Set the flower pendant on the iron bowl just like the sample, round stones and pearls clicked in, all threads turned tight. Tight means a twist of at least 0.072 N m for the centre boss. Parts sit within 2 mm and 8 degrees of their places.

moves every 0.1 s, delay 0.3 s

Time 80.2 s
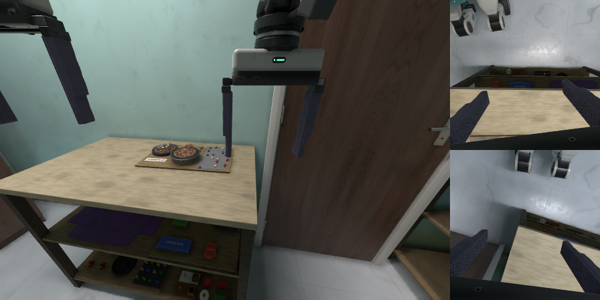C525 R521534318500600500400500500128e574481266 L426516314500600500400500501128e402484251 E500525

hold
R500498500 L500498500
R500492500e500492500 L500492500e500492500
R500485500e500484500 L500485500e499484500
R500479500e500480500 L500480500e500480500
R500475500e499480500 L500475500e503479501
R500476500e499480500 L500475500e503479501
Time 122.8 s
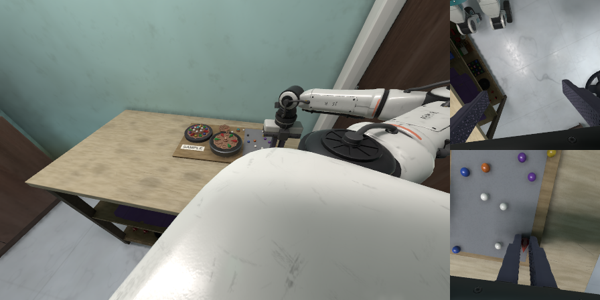C543 R555617363500600500599500488014e607534311 L389509205500600500451500413128e432477154 E439543

R481491503500477500500e494503513
R472491505500465500500e489505522
R465489507500456500500e485503527
R463490507500453500500e480502531
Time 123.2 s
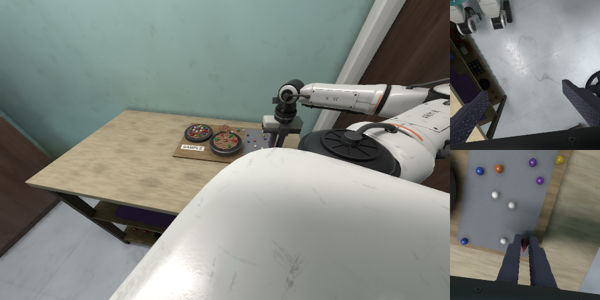C543 R551611364500600500600500506014e605533314 L389509205500600500451500413128e432477154 E439543

R462491506500453500500
R462491507500453501500
R463493506500452500500
R462494506500452500500
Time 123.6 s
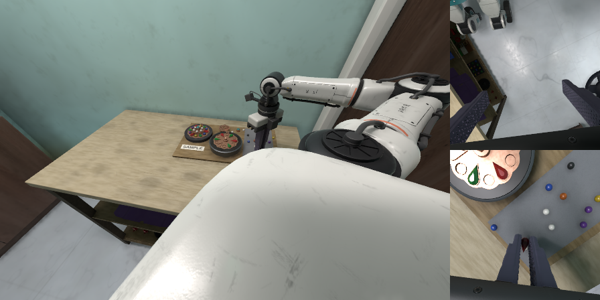C543 R534607367500600500572500569014e598534327 L389509205500600500451500413128e432477154 E439543

R462495507500452500500
R463497507500452501500
R463498507500453501500
R463498506501453500500
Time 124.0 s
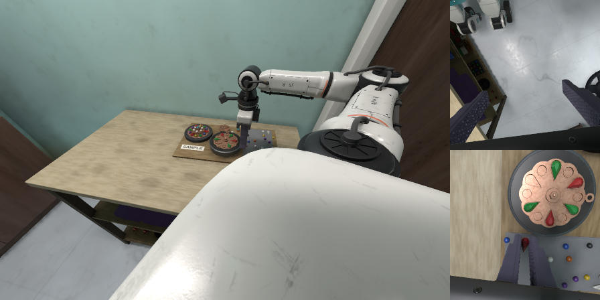C543 R518604370501600500506500600014e586535339 L389509205500600500451500413128e432477154 E439543

R464499506501454500500
R472500505500464500500
R482500503500477501500
R492500501500489501500
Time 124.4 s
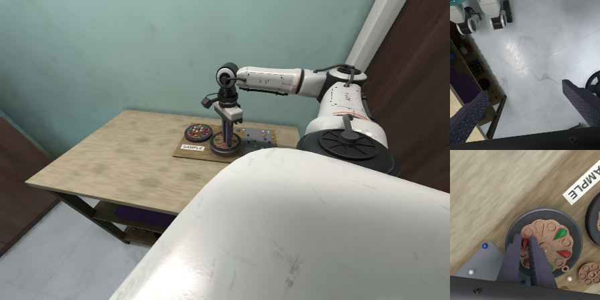C543 R501603373500600500438500578014e572537348 L389509205500600500451500413128e432477154 E439543

hold
hold
R500504500
R500507500
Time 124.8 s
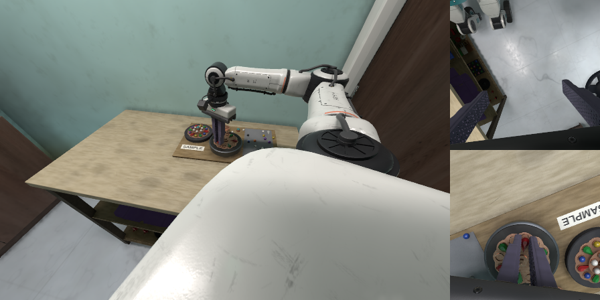C543 R496603374500600500423500563014e568537350 L389509205500600500451500413128e432477154 E439543

R500508500
R500507500
R500505500
R500503500500500500510
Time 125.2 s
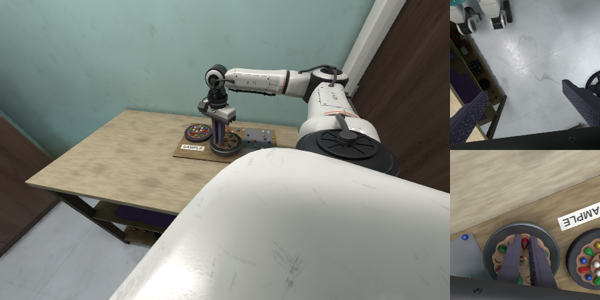C543 R496606374500600500423500564014e568538350 L389509205500600500451500413128e432477154 E439543

R500501500500500500506
hold
hold
hold
hold
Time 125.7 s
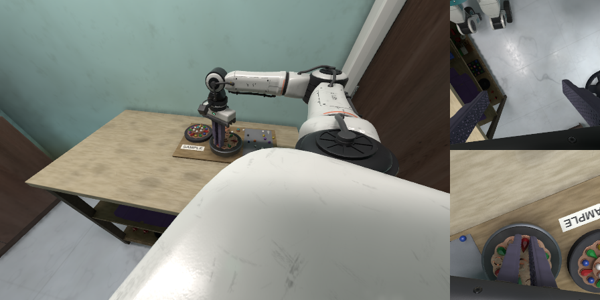C543 R496607374500600500423500564014e568538350 L389509205500600500451500413128e432477154 E439543

hold
hold
R500495500
R502489500
R511491495
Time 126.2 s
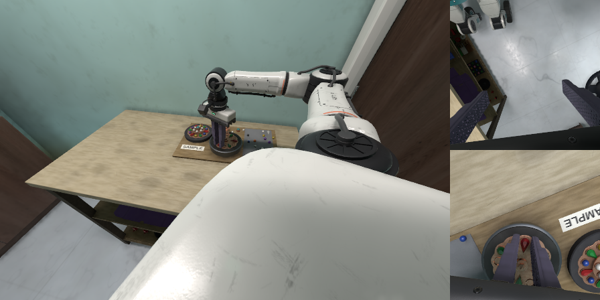C543 R496607374500600500423500564020e568538350 L389509205500600500451500413128e432477154 E439543

R521497489500501500500
R532498484e531498483 Le500500500
R540499480500502500500
R543505477500502500500
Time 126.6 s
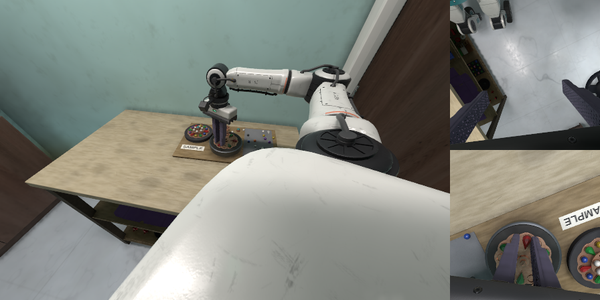C543 R500604372500600500423500564020e573536348 L389509205500600500451500413128e432477154 E439543

R542513478500502499500
R531517484
R520518490
R510511495
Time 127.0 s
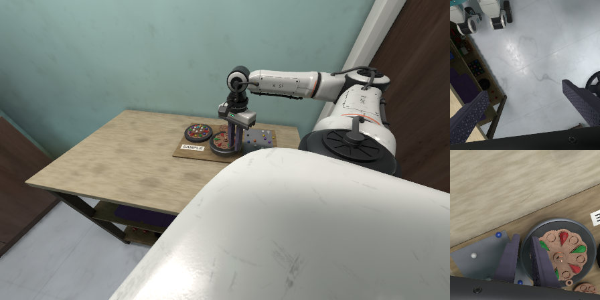C543 R517605363499600501425499566020e590535335 L389509205500600500451500413128e432477154 E439543

R503504498
hold
hold
R500505500
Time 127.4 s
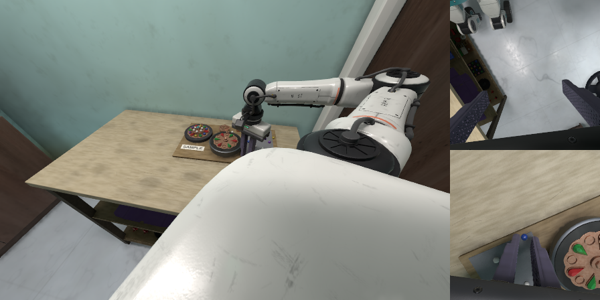C543 R525611359500600501425499566020e594534331 L389509205500600500451500413128e432477154 E439543

R500510500
R500511500e498504502
R500509501500501500500
R500506501
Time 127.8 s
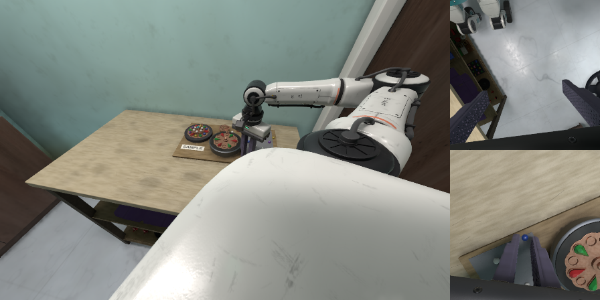C543 R525613359500600500425500566020e594533331 L389509205500600500451500413128e432477154 E439543

R500503500500500500489
R500501500
hold
hold
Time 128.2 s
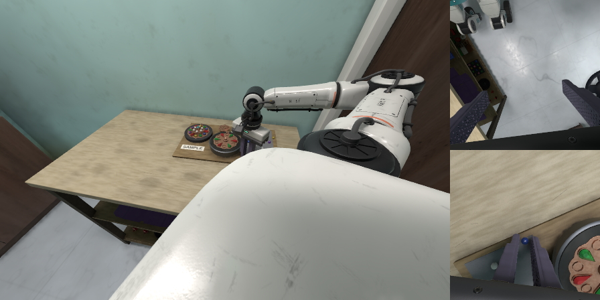C543 R525616359500600500426500567020e593535332 L389509205500600500451500413128e432477154 E439543

hold
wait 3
R500492500
R499484501
R492476509500499500500
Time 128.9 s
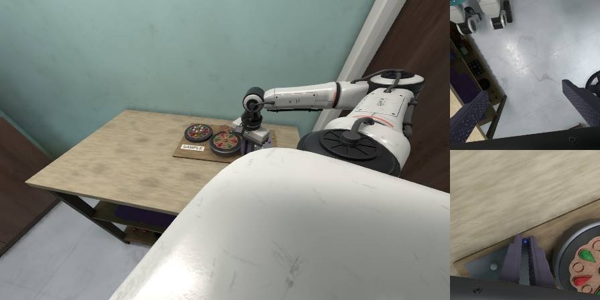C543 R525617359500600500426500567012e593534332 L389509205500600500451500413128e432477154 E439543

R485473519
R478478529499498500500
R474485534499497500500
R478493528500497500500
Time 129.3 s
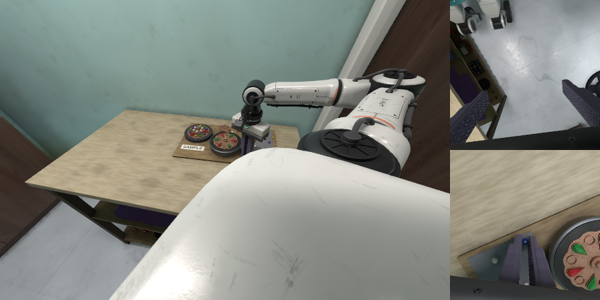C543 R522608362500600501425500566012e591535334 L389509205500600500451500413128e432477154 E439543

R486499518
R493501509501499500500
hold
R500500500501500500500
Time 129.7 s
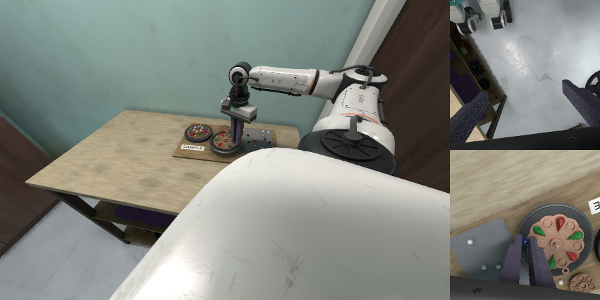C543 R513603374500600499423501563012e580536343 L389509205500600500451500413128e432477154 E439543

hold
R500501500
R500504500
R500508500
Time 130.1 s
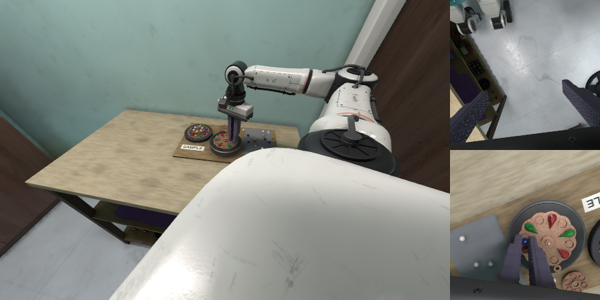C543 R512603376500600500422500563012e580536344 L389509205500600500451500413128e432477154 E439543

R500508500
R500506500
R500504500
R500503500500500500506
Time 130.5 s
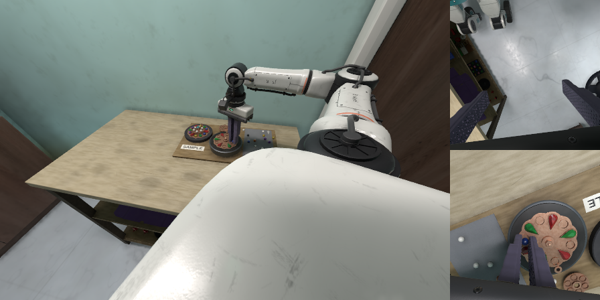C543 R512605376500600500422500563012e580536344 L389509205500600500451500413128e432477154 E439543

hold
hold
hold
hold
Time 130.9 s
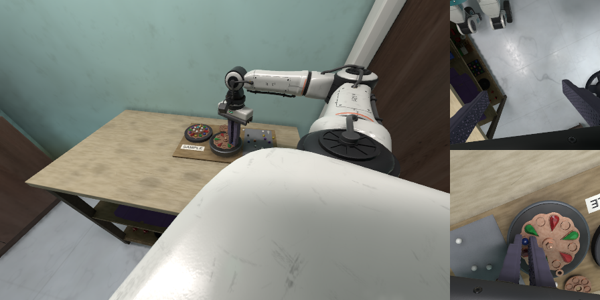C543 R512607376500600500422500563012e580536344 L389509205500600500451500413128e432477154 E439543

hold
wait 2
R500494500
R503488501500501500503
R515491506500507500500
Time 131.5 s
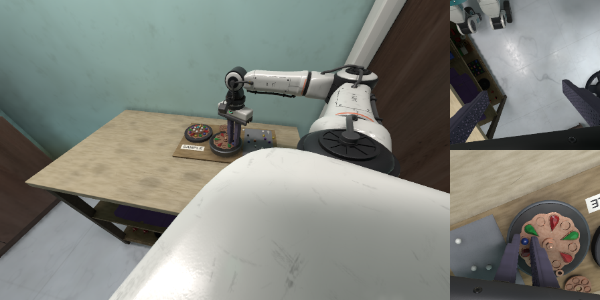C543 R512607376500600500422500563018e580536344 L389509205500600500451500413128e432477154 E439543

R528497512500515500500e517501489
R543501519500522500500e521502484
R554502524500528500500
R559506526500530500500
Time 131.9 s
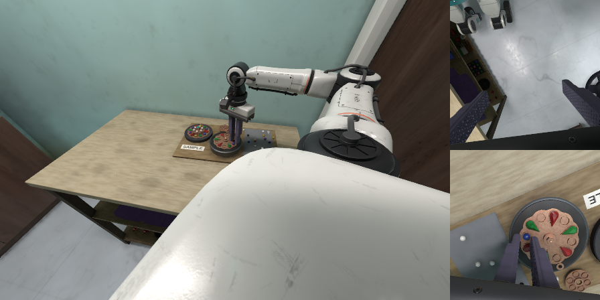C543 R517604378500600500428500569018e584536341 L389510205500600500451500413128e432477154 E439543

R559509526500530500500
R558512526500530500500
R556515524500528499500e507501493
R543513519501522499500e504504496
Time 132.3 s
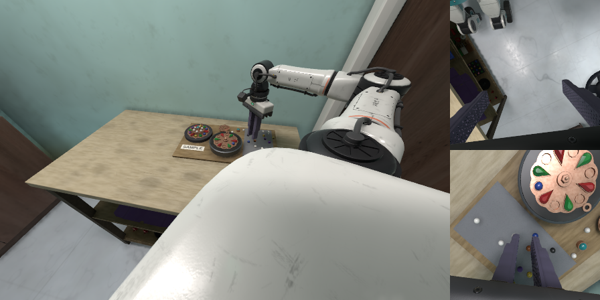C543 R540606388500600500463500593021e592535333 L389509205500600500451500413128e432477154 E439543

R527509513501514499500
R513505506501506499500
hold
R500500500
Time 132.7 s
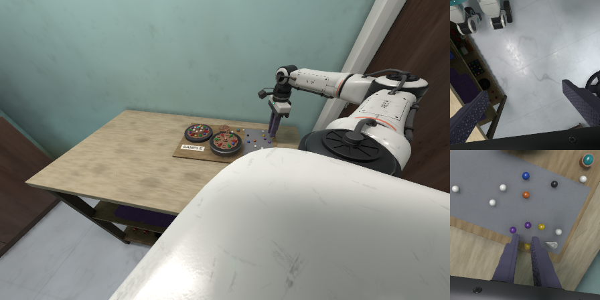C543 R562611397499600499500501600021e594535330 L389509205500600500451500413128e432477154 E439543

R500499500500500500500
hold
R499501500
R499506500
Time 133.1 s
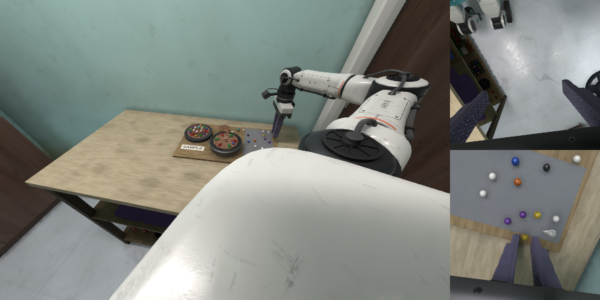C543 R564612398500600500503500600021e595535330 L389509205500600500451500413128e432477154 E439543

R499510500
R500511500
R500509500
R500506500
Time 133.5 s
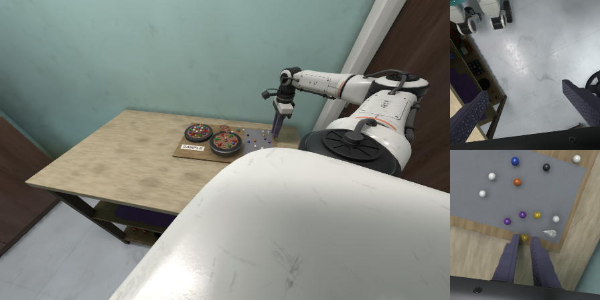C543 R564613398500600500503500600021e594535331 L389509205500600500451500413128e432477154 E439543

R500503500500500500488
hold
hold
hold
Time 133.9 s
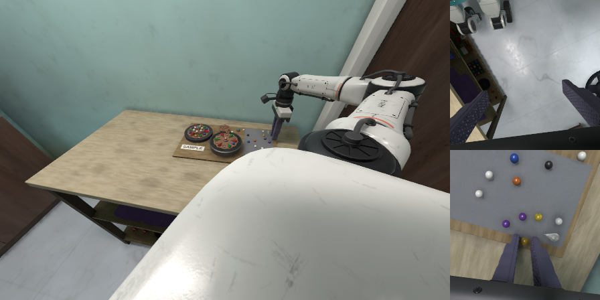C543 R564617398500600500503500600021e594535331 L389509205500600500451500413128e432477154 E439543

hold
hold
hold
hold
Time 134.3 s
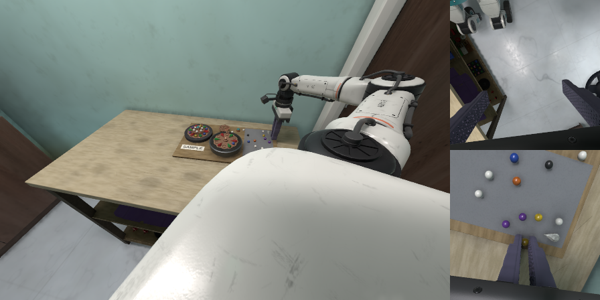C543 R564617398500600500503500600012e594535331 L389509205500600500451500413128e432477154 E439543

R500491500
R497483500
R484483498500501500500
R468486496500502500500
R451486496500503500500
R438485495500504500500e479504521
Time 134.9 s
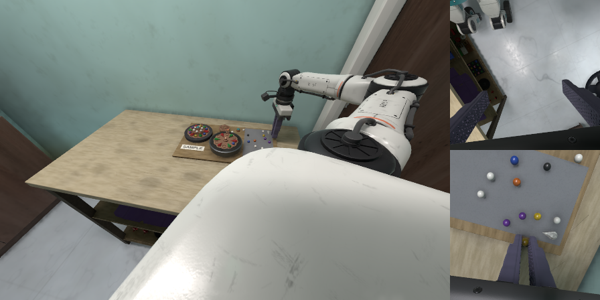C543 R562612398500600500504500600012e594535331 L389509205500600500451500413128e432477154 E439543

R434486494500504500500e473505524
R433489494500504500500e468504525
R434493493499504500500
R437496494500504500500
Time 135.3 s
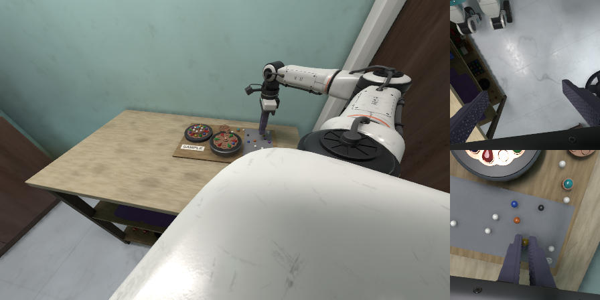C543 R539606396500600500509500600012e585536339 L389509205500600500451500413128e432477154 E439543

R452499496500503501500
R469500497500502501500
R485500499
hold
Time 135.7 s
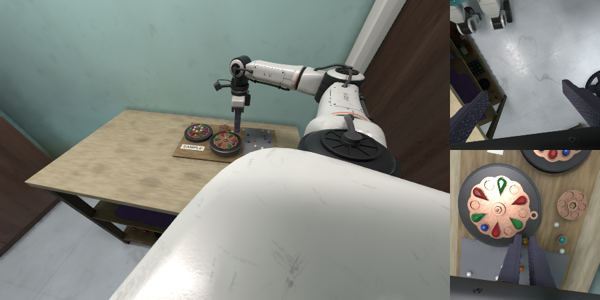C543 R511603393501600500515500599012e570537349 L389509205500600500451500413128e432477154 E439543

hold
hold
hold
R500504500
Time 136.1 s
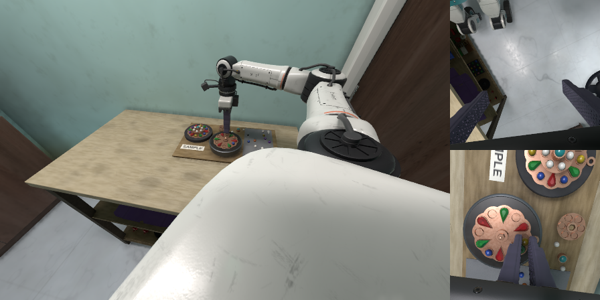C543 R505603393500600500516500599012e567537351 L389509205500600500451500413128e432477154 E439543

R500508500
R500508500
R500506500
R500504500
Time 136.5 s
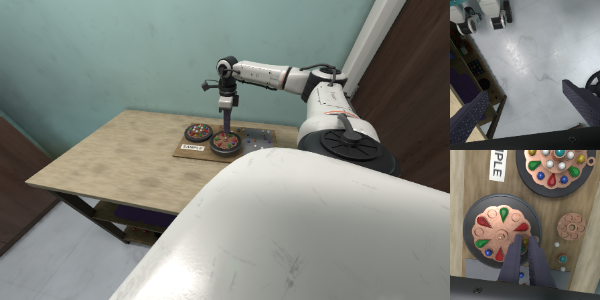C543 R505604393500600500516500599012e567537351 L389509205500600500451500413128e432477154 E439543

R500503500500500500510
R500501500500500500505
hold
R500500500
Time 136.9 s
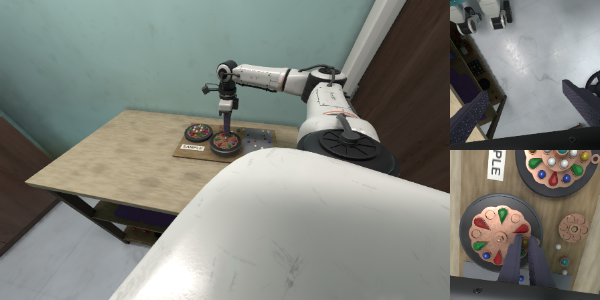C543 R505606393500600500516500599012e567538351 L389509205500600500451500413128e432477154 E439543

hold
hold
hold
hold
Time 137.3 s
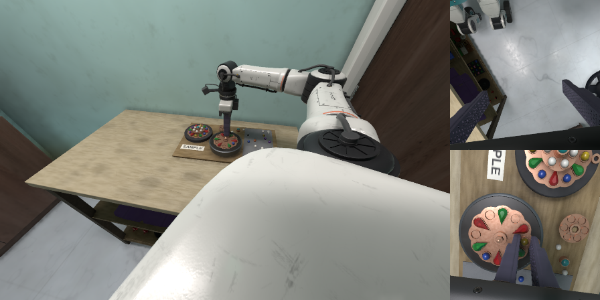C543 R505607393500600500516500599017e567538351 L389509205500600500451500413128e432477154 E439543

R500494500
R502489500500501500504
R510491499500504500500
R519497498500508500500
R530501497500513500500
R537502497500516500500
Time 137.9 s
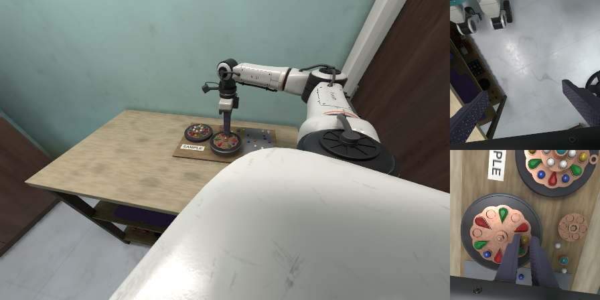C543 R506604393500600500517500598017e569537350 L389509205500600500451500413128e432477154 E439543

R540504497500517500500
R538509496500517500500e526499483
R529515497500513500500
R519519499499508500500
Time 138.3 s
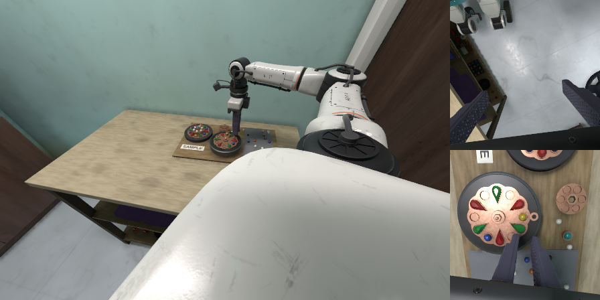C543 R520604392500600500537500593021e580535343 L389509205500600500451500413128e432477154 E439543

R509513499
R503504499500501500500
R500500500
hold
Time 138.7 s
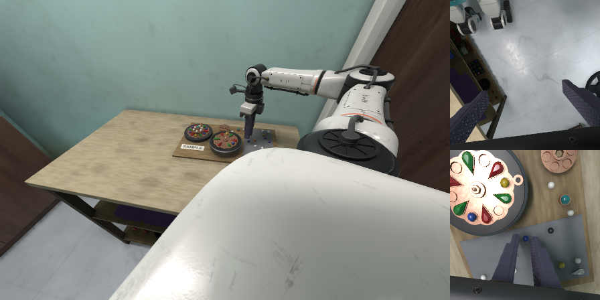C543 R531610391500600500553500585021e586535339 L389509205500600500451500413128e432477155 E439543

R499501500
R500506500
R500510500
R500511500
